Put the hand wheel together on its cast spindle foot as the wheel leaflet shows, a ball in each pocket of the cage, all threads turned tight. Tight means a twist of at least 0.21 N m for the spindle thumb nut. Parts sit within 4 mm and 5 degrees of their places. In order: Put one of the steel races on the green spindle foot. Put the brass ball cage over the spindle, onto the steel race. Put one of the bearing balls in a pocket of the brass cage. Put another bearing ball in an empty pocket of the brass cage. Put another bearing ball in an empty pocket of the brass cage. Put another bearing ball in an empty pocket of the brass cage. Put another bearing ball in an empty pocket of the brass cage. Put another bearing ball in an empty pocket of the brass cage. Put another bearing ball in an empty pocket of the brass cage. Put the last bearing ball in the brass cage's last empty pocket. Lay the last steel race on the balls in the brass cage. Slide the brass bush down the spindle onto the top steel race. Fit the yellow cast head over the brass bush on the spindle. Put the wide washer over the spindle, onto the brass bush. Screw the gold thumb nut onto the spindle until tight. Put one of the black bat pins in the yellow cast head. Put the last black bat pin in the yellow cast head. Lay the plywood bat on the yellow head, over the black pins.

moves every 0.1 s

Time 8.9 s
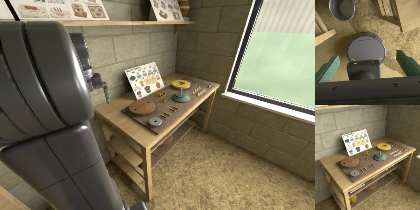C532 R433576364500600500585500552110e469513279

hold
R500497500
R500491500e500491500
R500483499e500482500
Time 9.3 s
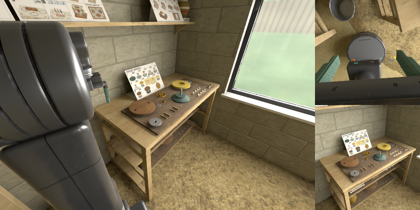C532 R433576364500600500585500552110e469514279

R500477499e500478500
R500473499e500479500
R500475500e500479500
R500479500e500479500
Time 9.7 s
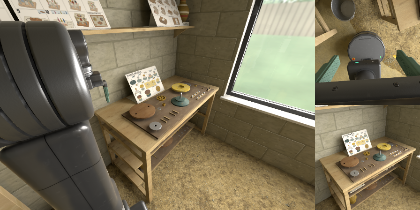C532 R433574364500600500585500552110e469514279

R500481500e500479500
R500481499e500479500
R500486499e500479500
R500493500
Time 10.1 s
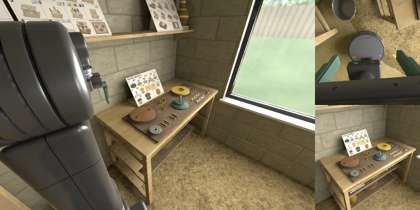C532 R433576364500600500585500552110e469514279

hold
hold
hold
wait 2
B501497500
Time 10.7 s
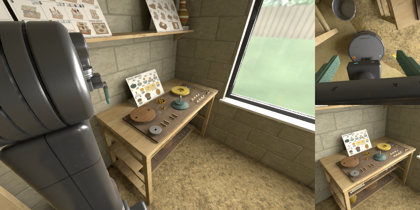C532 R433576364500600500585500552110e469513280

B503492500
B504487500
B506482500
B508476500
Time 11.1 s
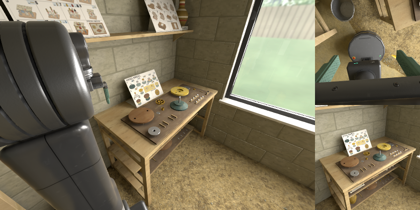C532 R433576365500600500585500552110e469513280

B510471500
B512466500
R501500500 B513461501
B514457501
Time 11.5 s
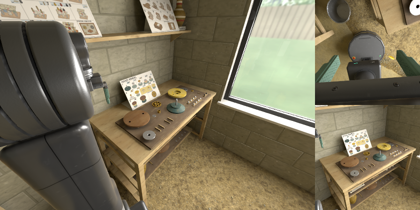C532 R433576364500600500585500552110e470513280

B516453500
B519447504
B521442505
B518437497
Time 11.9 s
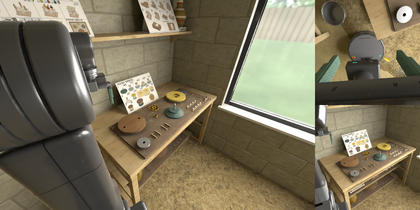C532 R438576364499600500585501552110e472513277

B517436496
B521439499
B523438501
B523435501
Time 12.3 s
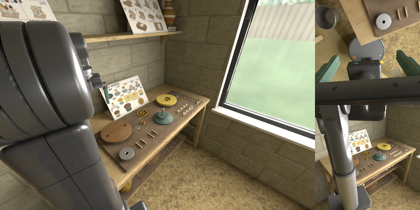C532 R433576364500600500585500552110e470513280

B523433500
B524432500
B524430501
B524430501
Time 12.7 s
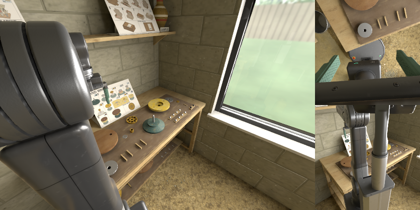C532 R433576364500600500585500552110e469513280

B523431500
B523432500
B523432501
B522434501
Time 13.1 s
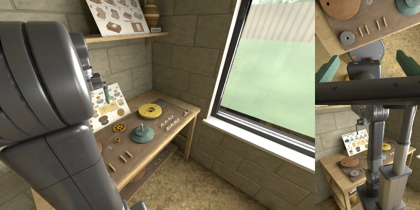C532 R433576364500600500585500552110e469513280

B521436500
B521439500
B520442501
B518446501
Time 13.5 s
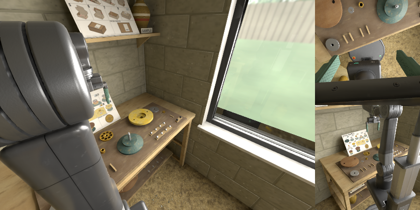C532 R433576364500600500585500552110e469513279

B517449500
B516453500
B517457503
B515461501
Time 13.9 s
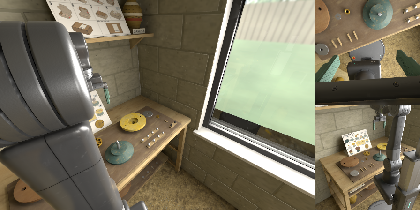C532 R433576364500600500585500552110e469513279

B512466499
B509471499
B507476500
B505482500
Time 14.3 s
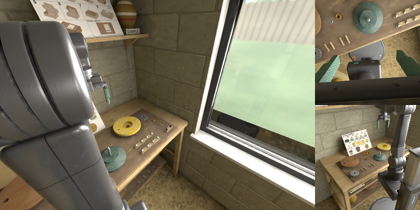C532 R433576364500600500585500552110e469513279

B504487500
B502492500
B501497501
B499497506
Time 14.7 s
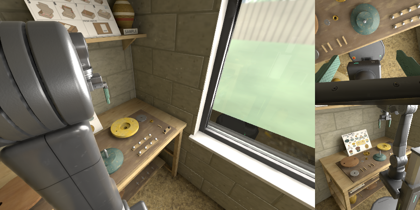C532 R433576364500600500585500552110e469513279

B498492515
B497487526
B496482535
B495477544
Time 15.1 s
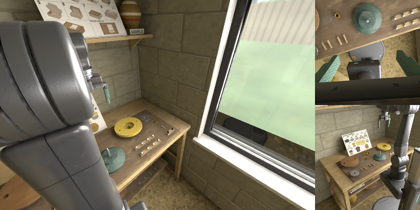C532 R433576364500600500585500552110e470513280

B494473552
B494469560
R501500500 B494466566
B493463571
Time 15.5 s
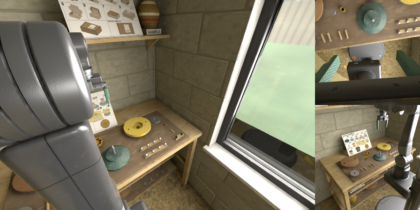C532 R433576364500600500585500552110e469513280

B493461575
B493460578
B493459580
B493459581
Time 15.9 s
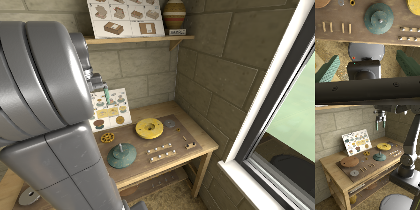C532 R433576364500600500585500552110e469513280

B493459580
B493460578
B493461574
B493464570
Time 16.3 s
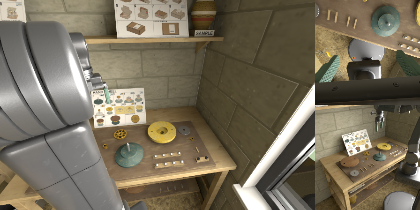C532 R433576364500600500585500552110e469513280

B494467565
B494470558
B495474550
B495479542
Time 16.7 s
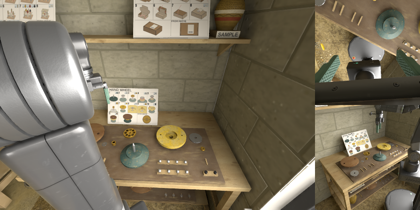C532 R433576364500600500585500552110e469513280

B496483534
B497488524
B499493514
hold
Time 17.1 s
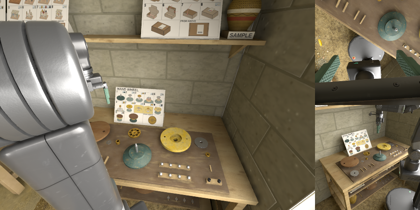C532 R433576364500600500585500552110e469513279

hold
hold
hold
hold
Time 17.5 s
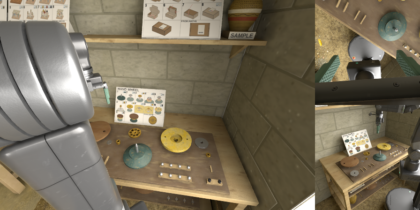C532 R433576364500600500585500552110e469513280

R493508501500501500500
R484518503500502500500
R475529505500503500500
R469536506500503500500
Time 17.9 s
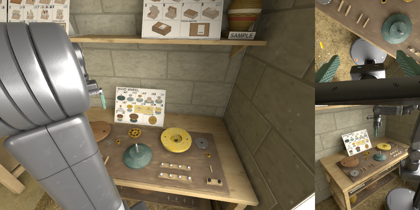C532 R425586366500600500587500549110e466513283

R466540507500504500500
R465541507500504500500
R465540507500504501500
R465540507501504501500
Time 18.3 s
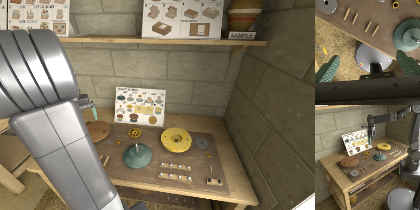C532 R410604369501600499590500544110e457515293

R466540507501504501500
R466540506500504501500
R465540507500504501500
R465540507501504500500
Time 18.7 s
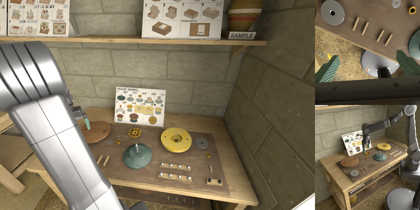C532 R394622372500600500592500538110e444520304

R466540507501504500500
R466539507500504501500
R466539507500504501500
R466540507500504501500
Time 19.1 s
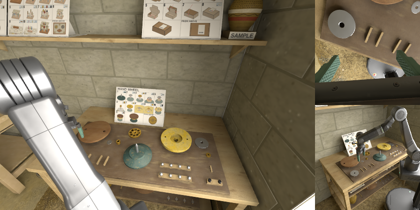C532 R379639375501600500595499532110e429529313

R466540507501504501500
R466539507501504501500
R466538506500504501500
R468537506500504501500
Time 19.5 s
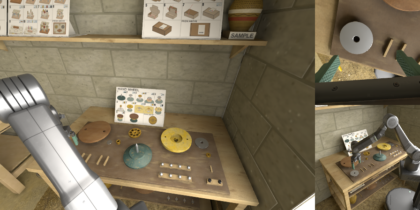C532 R364657378500600500596500527110e414541321

R475530505500503500500
R483520504501502500500
R492509502501501501500
R498502500
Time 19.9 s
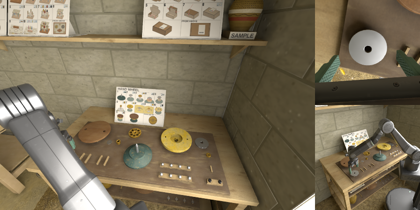C532 R358665380500600500597500524110e406549324

R501499500
hold
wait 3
R502498499
hold
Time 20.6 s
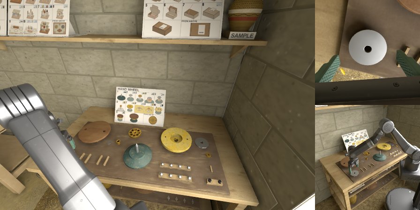C532 R358664380500600500597500524110e406549324

hold
R501499500
hold
R501504500
R502512499
R502519499
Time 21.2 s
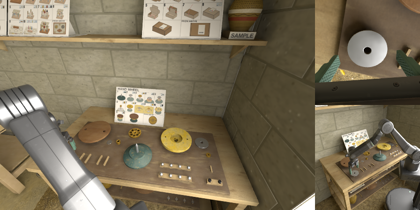C532 R358668380500600500597500524110e405550325

R501522500
R501520500
R501515499
R501508499
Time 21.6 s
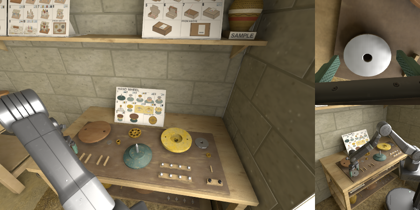C532 R358676379500600500597500524110e402554327

hold
hold
R501499500500500500471
hold
hold
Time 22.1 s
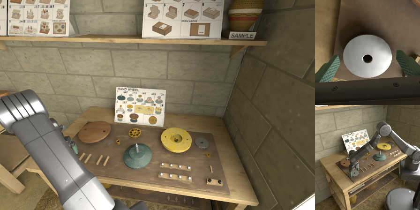C532 R358677380500600500597500524104e402555327

hold
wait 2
R502499499
hold
hold
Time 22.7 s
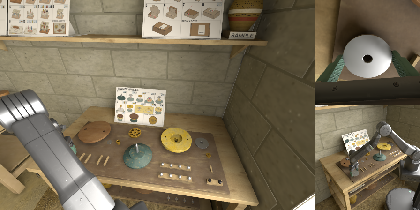C532 R358677379500600500597500524091e402555327

hold
R505491500
R512483500500501500500
R527480500500503501500
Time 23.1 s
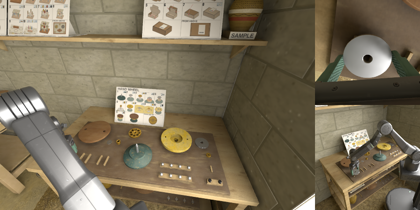C532 R362673379500600500597500523091e404552327

R542481500500504501500
R551483500500505500500
R553484500500505499500
R553484500500505499500
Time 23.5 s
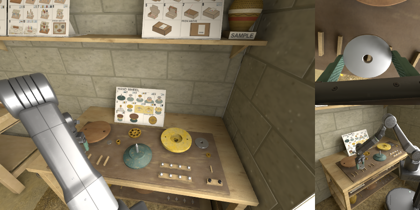C532 R383666380500600500599500516091e416542326

R553484500500505500500
R554484500500505500500
R554485500500506500500
R553485500500506499500
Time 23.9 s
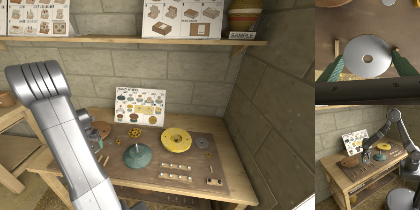C532 R406660380499600500600501507091e430533324

R553485500500505499500
R553484500500505500500
R554484500500505500500
R554485500500505499500
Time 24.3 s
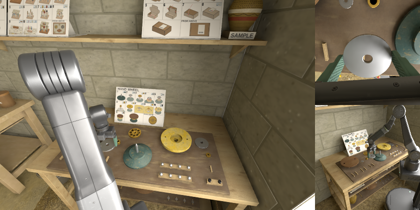C532 R429654380499600500600501500091e444526321

R553485500500505499500
R553485500500505500500
R554487500500506500500
R554492500500505499500
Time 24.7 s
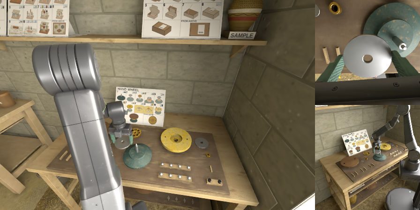C532 R453649380499600500600501492091e456522318

R551496501500505499500
R541498500500504499500
R529498500500503499500
R515498500
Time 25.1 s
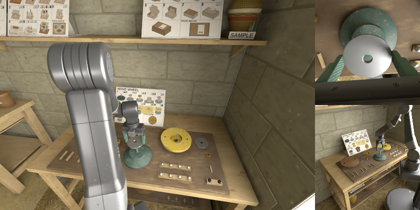C532 R468649381500600500599500486091e463522318

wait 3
R500498499
hold
hold
R499499499
hold
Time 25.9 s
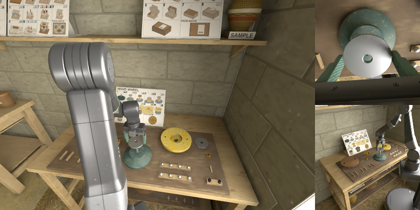C532 R469649381500600500599500486091e463522319

hold
hold
R500504499
R500511499
R500513499
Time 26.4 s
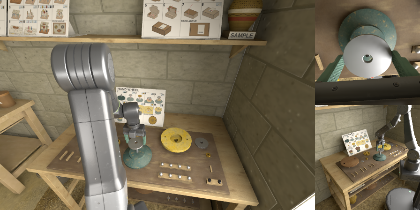C532 R469652381500600500599500486091e463523321

R500512499
R500515499
R500520499
R500524499
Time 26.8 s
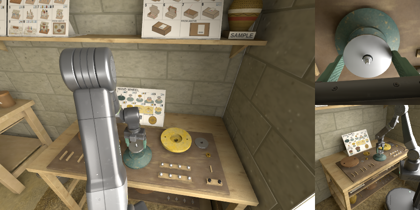C532 R469659381500600500599500486091e461526327

R500526499
R500521499
R500514498500500500513
R500506498
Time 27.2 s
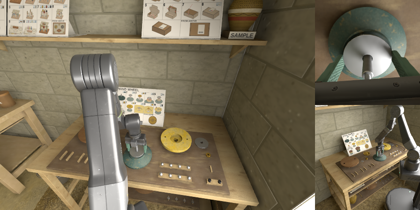C532 R469669381500600500599500486091e460531335

hold
hold
hold
hold
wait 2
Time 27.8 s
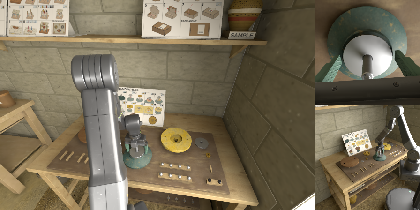C532 R469669381500600500599500486104e460531335

R499488499
R499476499
R500464499
R500458501500499500503
